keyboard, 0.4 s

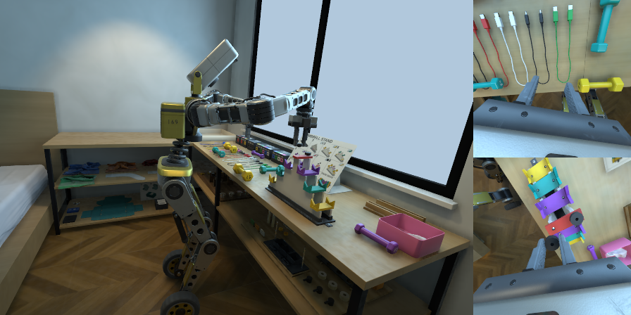R 287 181 1002, 0 100 0, 99 0 16, 26. L 94 260 1573, 0 100 0, 12 0 -99, 52. Base. Camera 471, 2 25 97, 100 -8 0

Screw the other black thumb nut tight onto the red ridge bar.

R> d3 f25 w8 q1 x26
